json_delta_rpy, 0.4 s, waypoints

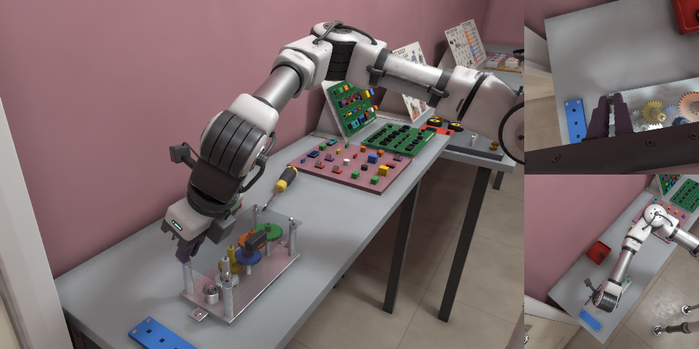R 487 495 894, 41 15 -90, 35 -94 1, 9. Base. Camera 12 692 1275, 73 -52 -44, -58 -82 1

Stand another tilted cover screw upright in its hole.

{"arm": {"position": {"x": 0.4, "y": -0.8, "z": 2.4}, "rotation": {"roll": -0.3, "pitch": 0.2, "yaw": -0.4}, "grip": 0.20}}
